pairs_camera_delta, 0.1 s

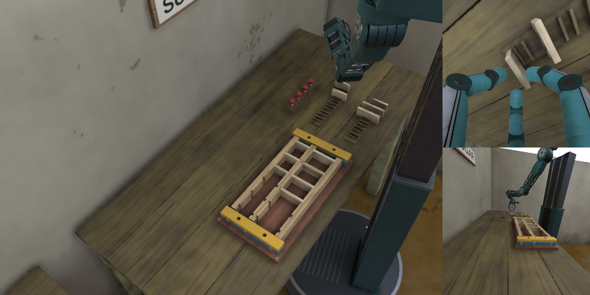R 504 -288 1748, 7 64 77, -97 -12 19, 29, tips 0 -23 152, 20 11 153, -20 11 153. Base. Camera 1260, -7 -64 -77

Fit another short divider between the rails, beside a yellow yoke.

position x=+0 y=+2 z=+2 grip=+1 thumb thumb_x=+0 thumb_y=-1 thumb_z=+0 index index_x=+0 index_y=+0 index_z=+0 middle middle_x=+0 middle_y=+0 middle_z=+0 | base forward=+0 left=+0 turn_left=+0.0
